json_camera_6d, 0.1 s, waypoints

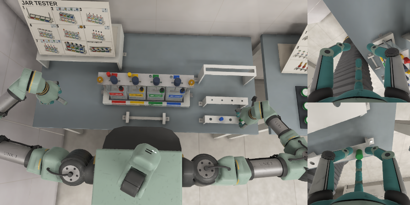R 481 91 1222, -1 24 97, 67 72 -17, 35, tips 0 -25 146, 22 13 146, -22 13 147. L -433 -19 1014, 0 24 97, 4 -97 24, 47, tips 0 31 147, 27 -16 147, -27 -16 147. Base. Camera 1283, 0 -24 -97
{"right": {"position": [0.481, 0.091, 1.222], "rotation": [0.740, -0.652, 0.168, 0.673, 0.719, -0.175], "gripper": 0.035, "thumb": [0.000, -0.025, 0.146], "index": [0.022, 0.013, 0.146], "middle": [-0.022, 0.013, 0.147]}, "left": {"position": [-0.433, -0.019, 1.014], "rotation": [-0.999, -0.043, 0.012, 0.044, -0.970, 0.238], "gripper": 0.047, "thumb": [0.000, 0.031, 0.147], "index": [0.027, -0.016, 0.147], "middle": [-0.027, -0.016, 0.147]}, "base": [0.000, 0.000, 0.000]}

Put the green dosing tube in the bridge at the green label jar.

{"right": {"position": [0.481, 0.091, 1.222], "rotation": [0.743, -0.648, 0.169, 0.670, 0.721, -0.179], "gripper": 0.029, "thumb": [0.000, -0.020, 0.146], "index": [0.018, 0.011, 0.146], "middle": [-0.018, 0.010, 0.147]}, "left": {"position": [-0.433, -0.019, 1.014], "rotation": [-0.999, -0.045, 0.011, 0.046, -0.971, 0.236], "gripper": 0.047, "thumb": [0.000, 0.031, 0.146], "index": [0.027, -0.016, 0.147], "middle": [-0.026, -0.016, 0.146]}, "base": [0.000, 0.000, 0.000]}
